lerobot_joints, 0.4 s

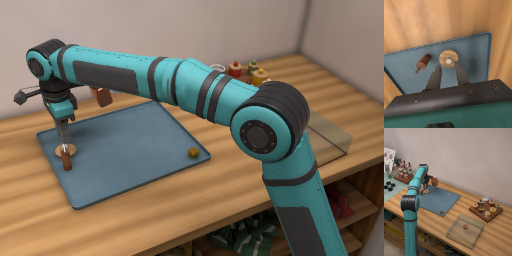R joints -53 23 76 0 81 117, 559 656 70, 0 0 -100, 90 43 0, 32. Base. Camera -353 460 748, 80 -13 -59, -13 -99 4
{"j1.pos": -52.8, "j2.pos": 22.6, "j3.pos": 75.6, "j4.pos": -0.2, "j5.pos": 81.5, "j6.pos": 117.3, "grip.pos": 29, "forward.pos": 0.0, "left.pos": 0.0, "turn_left.pos": 0.0}

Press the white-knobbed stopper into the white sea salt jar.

{"j1.pos": -52.8, "j2.pos": 23.3, "j3.pos": 78.7, "j4.pos": -0.1, "j5.pos": 77.7, "j6.pos": 117.2, "grip.pos": 29, "forward.pos": -0.1, "left.pos": -0.1, "turn_left.pos": 0.0}
